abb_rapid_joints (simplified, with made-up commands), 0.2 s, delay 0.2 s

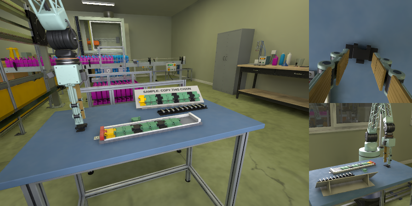R joints 16 22 129 -1 28 77, 561 -157 60, 0 -1 -100, 100 -3 0, 52. Torso joints 27. Camera -152 -304 324, 91 -29 -31, -31 -95 -3
MoveAbsJ [16.1,22.3,129.1,-1.3,28.4,76.8], v10, fine, tool0;
g_MoveTo 52.4;
Set_torso [27.4];

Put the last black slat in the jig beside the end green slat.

MoveAbsJ [16.3,23.8,129.8,-0.3,26.1,75.7], v100, fine, tool0;
